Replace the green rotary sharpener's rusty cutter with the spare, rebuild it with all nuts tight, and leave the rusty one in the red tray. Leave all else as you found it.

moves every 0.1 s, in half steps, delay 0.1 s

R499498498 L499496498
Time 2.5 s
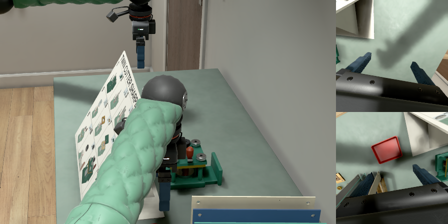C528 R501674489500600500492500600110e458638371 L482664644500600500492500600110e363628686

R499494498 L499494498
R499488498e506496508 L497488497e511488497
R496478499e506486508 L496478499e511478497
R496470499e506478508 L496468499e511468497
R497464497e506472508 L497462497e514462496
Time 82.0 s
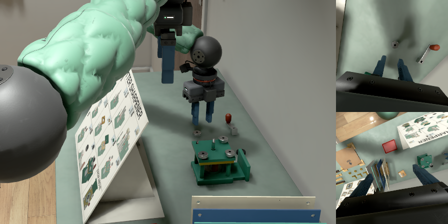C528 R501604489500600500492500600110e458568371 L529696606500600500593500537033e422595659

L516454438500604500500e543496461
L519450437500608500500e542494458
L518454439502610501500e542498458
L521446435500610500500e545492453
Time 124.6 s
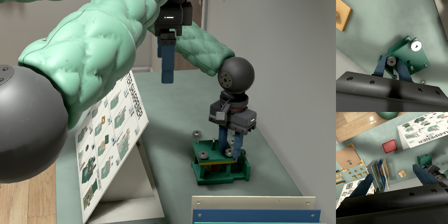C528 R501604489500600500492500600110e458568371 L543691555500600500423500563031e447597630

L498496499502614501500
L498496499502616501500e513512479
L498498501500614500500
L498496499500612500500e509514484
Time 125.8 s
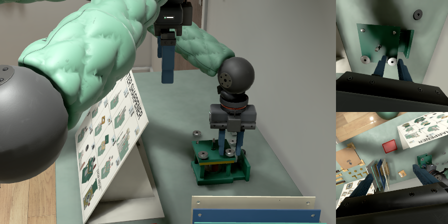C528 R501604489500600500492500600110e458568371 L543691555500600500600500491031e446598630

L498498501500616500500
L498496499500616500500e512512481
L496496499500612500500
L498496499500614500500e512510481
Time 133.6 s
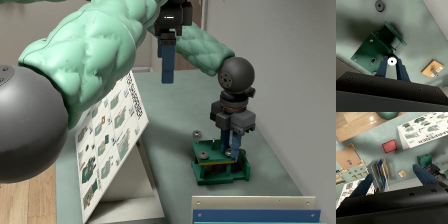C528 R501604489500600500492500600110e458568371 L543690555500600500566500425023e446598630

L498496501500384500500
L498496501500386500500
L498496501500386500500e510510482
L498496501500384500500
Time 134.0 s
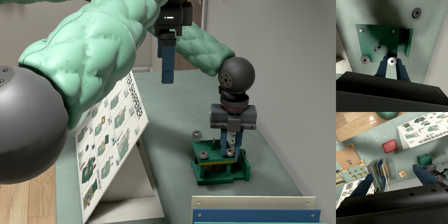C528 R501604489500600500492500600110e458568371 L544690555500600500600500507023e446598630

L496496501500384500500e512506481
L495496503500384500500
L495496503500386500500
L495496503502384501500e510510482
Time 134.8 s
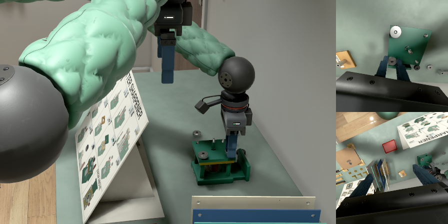C528 R501604489500600500492500600110e458567371 L544690555501600500485500599023e446597630

L494496500500386500500
L494496500500386500500e509512484
L494496498500384500500
L496496499500384500500e513508479
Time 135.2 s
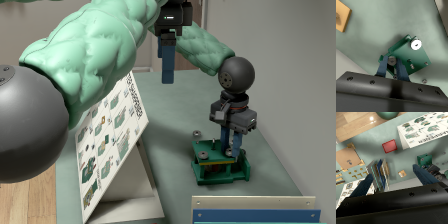C528 R501604489500600500492500600110e458567371 L544690555500600501424500566023e446597630

L496496499498386499500
L496496499498388499500e509510484
L496494499500422500500
L498492499500464500500
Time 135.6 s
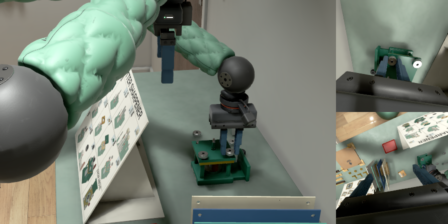C528 R501604489500600500492500600110e458567371 L543690555500600500400500490023e446597630

L498492499
hold
hold
hold
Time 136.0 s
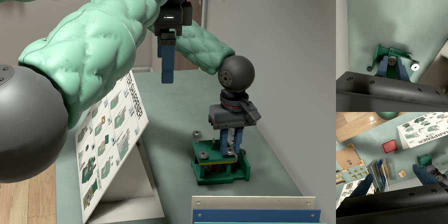C528 R501604489500600500492500600110e458567371 L543690555500600500403500475023e446596630

L498480499
L498462501500502500500
L495440509500510500500
L489430524500526500500e495474509
L479444554500558500500e481480530
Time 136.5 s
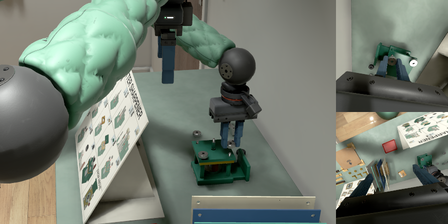C528 R501604489500600500492500600110e458567371 L543683556500600500403500477023e446593631

L471470583500586500500e467494547
L466504600501600502500e459514552
L468512601501604502500e463514545
L467524595501602502500e462520543
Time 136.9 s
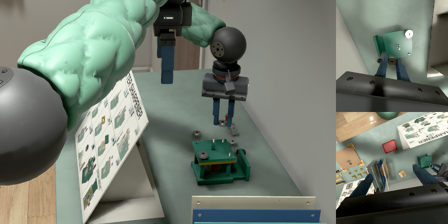C528 R501604489500600500492500600110e458568371 L539676568501600500402501522023e437589643

L469528595500604500500e463524541
L468532593500602500500e464524537
L468530593500600500500e467520532
L466536594502600501500e468524530
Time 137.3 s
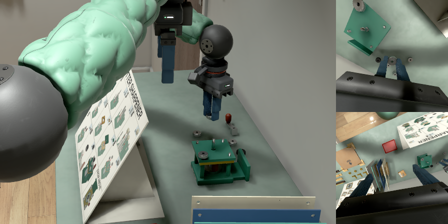C528 R501604489500600500492500600110e458567371 L532683590500600500449500586023e427592654

L467536595502600501500e464526531
L468536593502602501500e467528528
L470536591500600500500e468522524
L471552581500588500500e476528516
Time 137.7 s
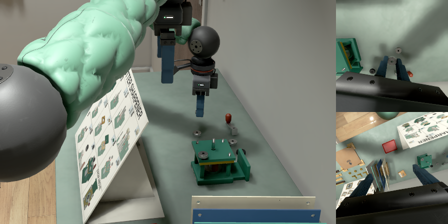C528 R501604489500600500492500600110e458568371 L526691610500600500517500598023e417595663

L479562563500568500500e493532502
L485570535502542501500e512540489
L495556515502520501500e518534482
L498542501e523530480
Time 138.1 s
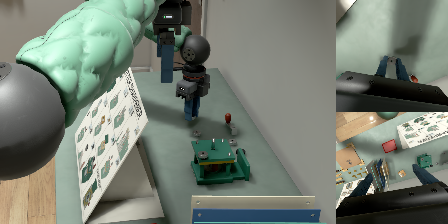C528 R501604489500600500492500600110e458568371 L522703624500600500562500578023e412599667

L497526497501500498510
L496512499501500498500
hold
hold
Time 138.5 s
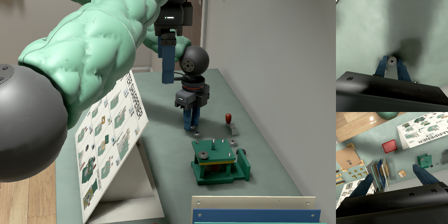C528 R501604489500600500492500600110e458568371 L522711624500600501564499576033e412603666

L499496498
hold
hold
hold
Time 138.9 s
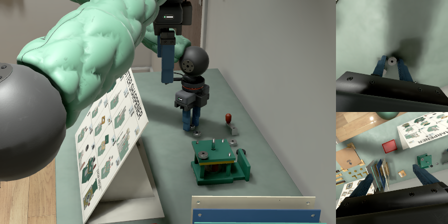C528 R501604489500600500492500600110e458568371 L522711624500600501565499576033e413603666

L499492498
L499476498
L497458495500502500500
L498450487500514500500
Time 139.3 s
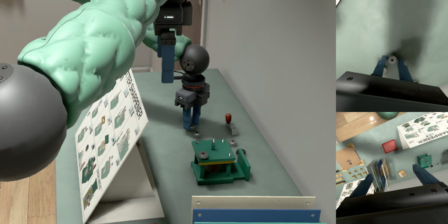C528 R501604489500600500492500600110e458568371 L522708624500600501565499576033e412602666

L500450473500528500500
L501458461500542500500e522488484
L502464451500552500500e530490478
L500468444500560500500e532494476
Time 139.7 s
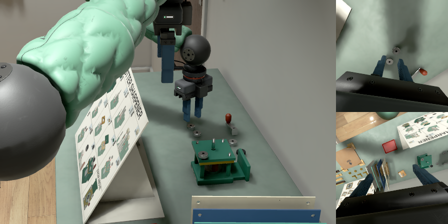C528 R501604489500600500492500600110e458568371 L522700620500600500577499564033e412599666

L503468434500570500500e538498472
L503462420500586500500e541496468
L503456405500602500500e547492462
L503452399502610501500e553490455
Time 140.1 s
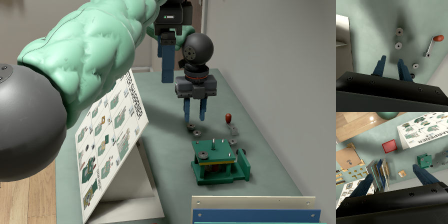C528 R501604489500600500492500600110e458568371 L523693604500600500600500510033e417596663

L504452395502614501500e557490450
L503454392499614502500e555492450
L504452395499614502500e556490446
L505454399500612500500e554490445
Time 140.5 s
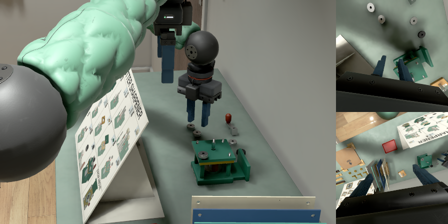C528 R501604489500600500492500600110e458568371 L524685585500600500582500442033e425592656

L504456403500608500500e552494445
L501462415500594500500e547498449
L502466425500580500500e542498452
L502472438500566500500e535502458
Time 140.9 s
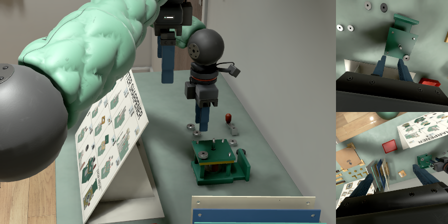C528 R501604489500600500492500600110e458567371 L525677566500600501519501402033e433589648

L502482446500558500500e533506460
L501502456500550500500e530512463
L500520466500538500500e527518464
L498530480500522500500
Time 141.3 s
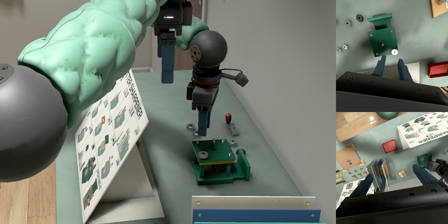C528 R501604489500600500492500600110e458567371 L526674555500600501477501403033e438587642

L498528493
L498518499
hold
hold
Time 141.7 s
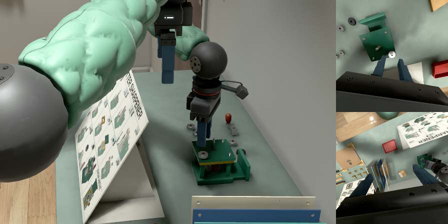C528 R501604489500600500492500600110e458567371 L526680552500600501467501405033e440590640

hold
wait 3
L498512499
L498528499
L496538501
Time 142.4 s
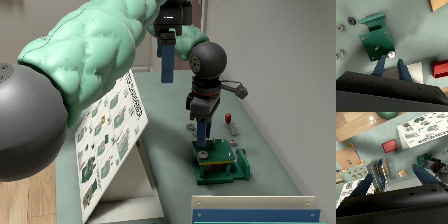C528 R501604489500600500492500600110e458567371 L526681552500600501468501405033e440591639

L498536501
L498532499
L498522499
L498510499e511510484
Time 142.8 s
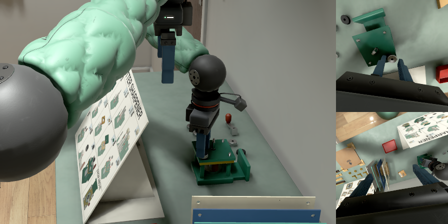C528 R501604489500600500492500600110e458567371 L526688552500600501468501405033e440595639

hold
hold
L498496499500500500485
hold
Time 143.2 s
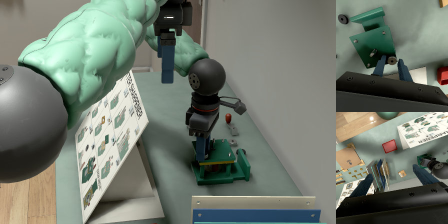C528 R501604489500600500492500600110e458568371 L526691552500600501468501405033e441595638

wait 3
L498498499500500500491
hold
hold
L498498499500456500500
L498498499500410500500e508514488
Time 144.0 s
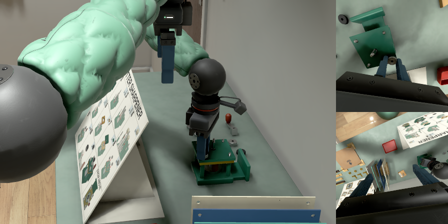C528 R501604489500600500492500600110e458568371 L526691552500600501468501405024e441595638

L498498499500384500500
L498498499500382500500e508512488
L498498501500384500500
L498498501501388498500e508512488
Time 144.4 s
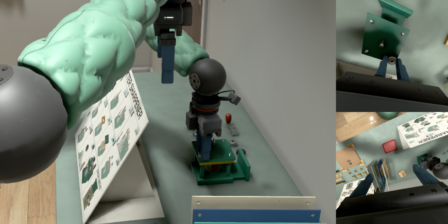C528 R501604489500600500492500600110e458568371 L526691552500600501538501408024e441596638

L498498501501386498500
L498498501500386500500e508510488
L498498501500384500500
L498498501501384498500e508514488
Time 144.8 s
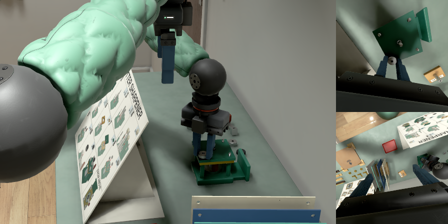C528 R501604489500600500492500600110e458567371 L526691552500600501588500453024e441597638

L496498501501386498500e508514488
L495498503501384498500
L495498503500386500500e507514490
L495498503500384500500
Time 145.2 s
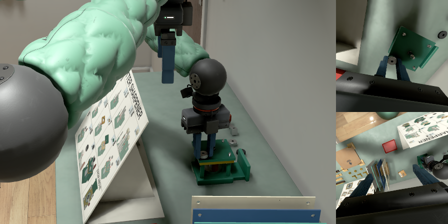C528 R501604489500600500492500600110e458567371 L526691552500600500591500542024e440598638

L495498503500384500500e508512488
L494498500500384500500
L494498500500384500500e508508488
L494498500500386500500
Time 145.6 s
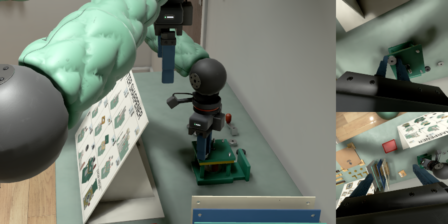C528 R501604489500600500492500600110e458567371 L527691552500600500531500595024e440599639

L494498500500384500500
L494498500500386500500e508514488
L494498500499384502500
L494498500499386502500e508516486
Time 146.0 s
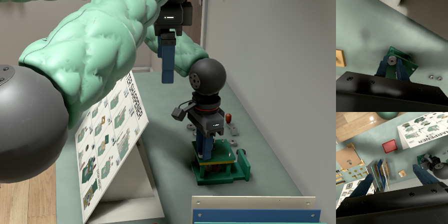C528 R501604489500600500492500600110e458567371 L527690552501600501452500588024e440599639

L494498498500386500500
L494498498500388500510e508510488
L494498498500422500508
L494498498500466500500
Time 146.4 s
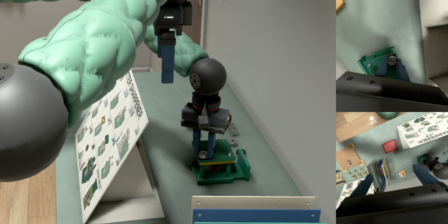C528 R501604489500600500492500600110e458567371 L526690552500600501406500535024e440600639

L498496499
L498496499500502500500
L498496499500536500500
L498496499500580500500
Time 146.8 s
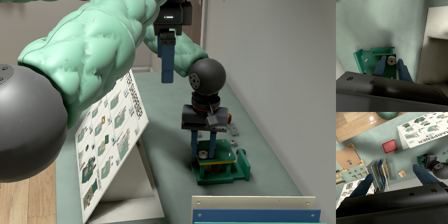C528 R501604489500600500492500600110e458568371 L526691552500600501401500511032e440600639

L498498499500608500500e511506484
L498498499500614500500
L498496499500614500500e510498486
L496498499500614500500
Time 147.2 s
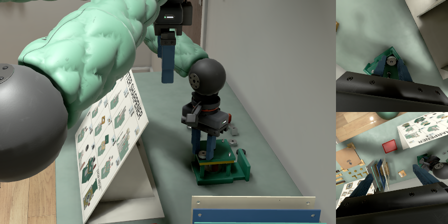C528 R501604489500600500492500600110e458567371 L526690552500600501428500570032e440600639

L499496498500614500500
L498496499500616500500e511506484
L500496500502616501500
L498496499502614501500e511502484
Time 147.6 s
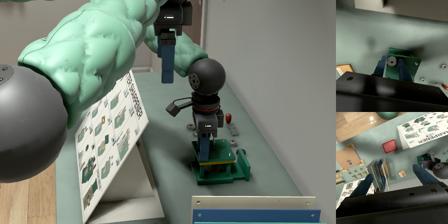C528 R501604489500600500492500600110e458567371 L526691552500600500492500600032e440599639

L498498499500616500500
L498496499500614500500e510502486
L498496499500614500500
L498496499500614500500e511504484
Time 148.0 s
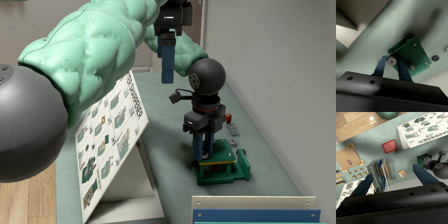C528 R501604489500600500492500600110e458568371 L526691552500600500574500567032e440598639

L496498501501614502500
L496496499502614501500e511506484
L496498499500614500500e510504486
L498496499500616500500
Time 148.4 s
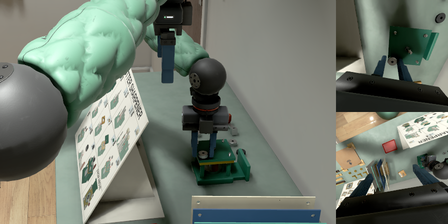C528 R501604489500600500492500600110e458567371 L526691552500600501600500492032e440597638

L498496499500616500500e511508484
L498496499500614500500
L498496499500616500500e511506484
L498498499500616500500
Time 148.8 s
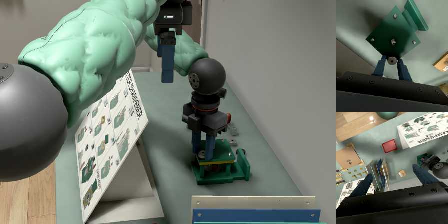C528 R501604489500600500492500600110e458567371 L526691552500600500570500429032e440596638

L498496499500614500500e510504486
L498498499500616500486
L498496499500588500500
L498496499500542500500
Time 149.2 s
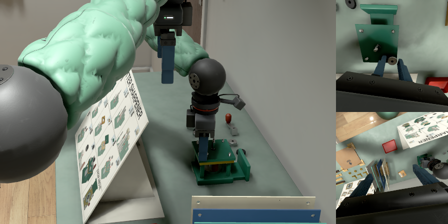C528 R501604489500600500492500600110e458568371 L526691552500600500486500401032e441596638

L498496499
hold
L498496499500472500491e511504484
L498496499500428500500
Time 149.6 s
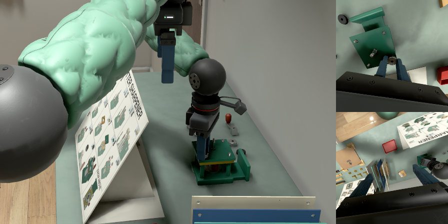C528 R501604489500600500492500600110e458568371 L526691552500600500467500405024e441596638

L498496499500396500500e508510488
L498496499500384500500
L498496499500384500500e508512488
L498496501501386498500
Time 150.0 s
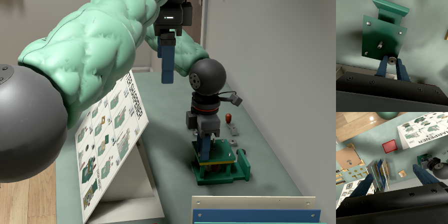C528 R501604489500600500492500600110e458567371 L526691552500600500520500402024e441596638

L498496501501386498500e507506490
L498496501500384500500
L498496501500384500500
L498496501500384500500e508510488
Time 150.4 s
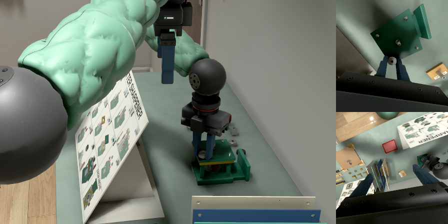C528 R501604489500600500492500600110e458568371 L526691552500600500589500455024e441597638

L498496501500384500500
L496496501500384500500
L495496503500384500500e508516488
L495496503500384500500
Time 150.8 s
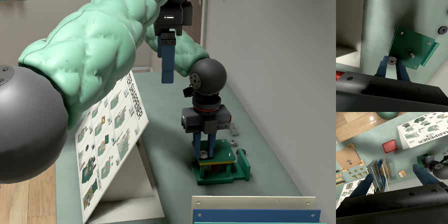C528 R501604489500600500492500600110e458568371 L526691552500600500594500535024e440598639

L495496503500384500500e508512488
L495496503502386501500
L494496500502386501500e511510484
L494496500500384500500
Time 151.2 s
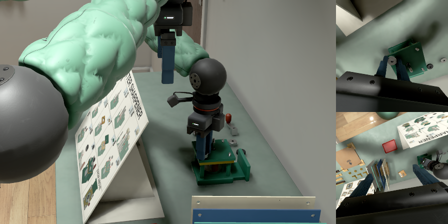C528 R501604489500600500492500600110e458567371 L527691552500600500539500592024e440599639

L494496500500386500500e508512488
L494496500500386500500
L494496500500384500500e508512488
L494496500500386500500
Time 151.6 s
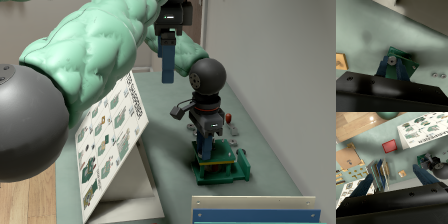C528 R501604489500600500492500600110e458567371 L526691552501600500458500591024e440599639

L494496498500386500500e508510488
L494496498500384500500
L494496498500408500510
L494496498498448499508
